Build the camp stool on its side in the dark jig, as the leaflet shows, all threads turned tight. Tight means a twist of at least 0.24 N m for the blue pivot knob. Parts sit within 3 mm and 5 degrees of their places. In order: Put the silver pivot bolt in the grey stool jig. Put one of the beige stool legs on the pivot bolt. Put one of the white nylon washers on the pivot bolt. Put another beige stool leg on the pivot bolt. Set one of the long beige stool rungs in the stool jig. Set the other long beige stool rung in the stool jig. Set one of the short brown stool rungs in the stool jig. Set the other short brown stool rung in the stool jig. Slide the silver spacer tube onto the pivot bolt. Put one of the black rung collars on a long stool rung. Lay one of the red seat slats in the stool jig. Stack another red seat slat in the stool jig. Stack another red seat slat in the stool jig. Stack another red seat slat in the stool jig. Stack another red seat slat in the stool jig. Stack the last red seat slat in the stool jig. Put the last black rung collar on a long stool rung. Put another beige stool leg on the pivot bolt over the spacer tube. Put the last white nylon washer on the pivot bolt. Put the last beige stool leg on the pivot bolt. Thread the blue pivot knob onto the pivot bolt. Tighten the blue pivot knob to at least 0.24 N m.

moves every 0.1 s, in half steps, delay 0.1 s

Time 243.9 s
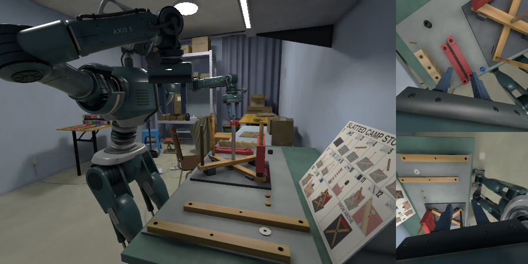C511 R484513383501598519400500508043e417480344 L552539531505599491415500448042e496485588

L488580531506462505500
L488578529504464505500e490514509
L488578529503464503500e492510507
L488578529503464503500
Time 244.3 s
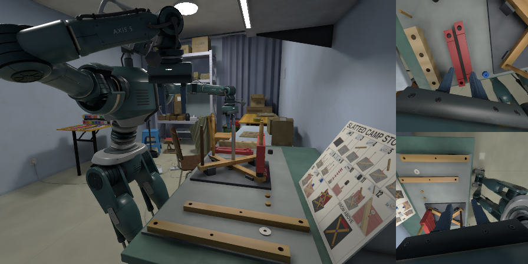C511 R484513383501598519400500508043e417480344 L549555537504600496432500426036e493489590

L488578529504464505500
L488576529504464505500
L487572527504464505500
L488564524503470503500
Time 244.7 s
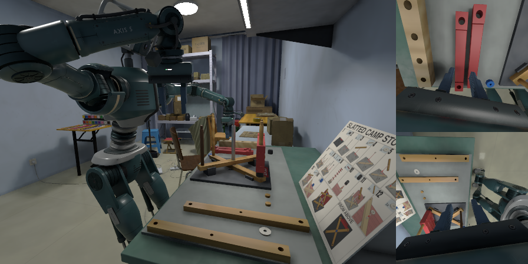C511 R484513383501598519400500508043e417480344 L546572543501600499454500411036e493492591

L492554517501478502500
L495538512501486502500
L496524507501492502500
L499512502
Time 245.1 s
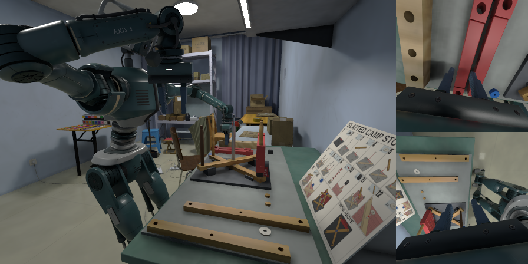C511 R484513383501598519400500508043e417480344 L545582546499600500468500405036e493495591

L500504500500498500500
hold
hold
hold
L501504496
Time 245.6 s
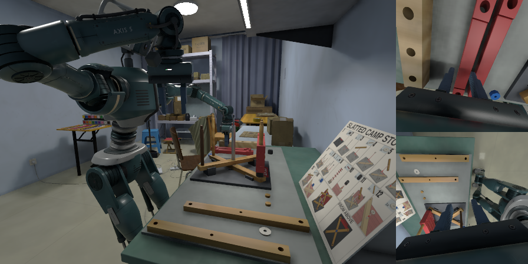C511 R484513383501598519400500508043e417480344 L544583547499600501469500405036e494495590

L502510491500502500500
L503518489
L503522489500502500500
L502520493
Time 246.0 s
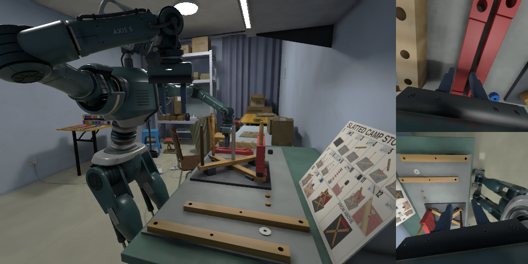C511 R484513383501598519400500508043e417480344 L545586545499600501468500405036e495495589

L501516498
hold
L500504500
hold
